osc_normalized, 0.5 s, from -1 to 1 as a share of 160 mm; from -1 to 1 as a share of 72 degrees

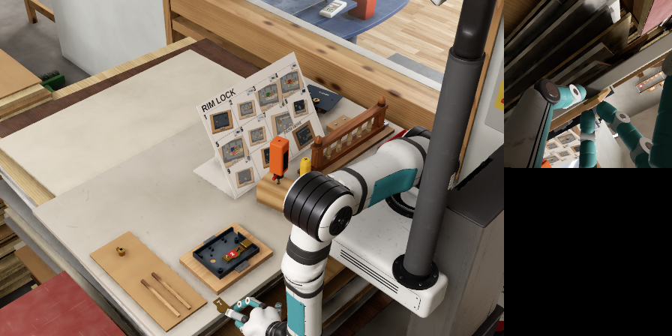R 290 342 7, 88 -5 -47, 47 -2 88, 19, tips 0 -18 147, 113 -37 129, 10 15 146, -11 14 147, -113 -37 129. Base. Camera -429 1007 1303, 54 -54 -64, -71 -71 0

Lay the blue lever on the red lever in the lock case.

[0.087, 0.003, -0.003, 0.000, 0.000, 0.000, 0.74, 0.000, 0.000, 0.000, 0.000, 0.000, 0.000, 0.000, 0.000, 0.000, 0.000, 0.000, 0.000, 0.000, 0.000, 0.000, 0.000, 0.000, 0.000]
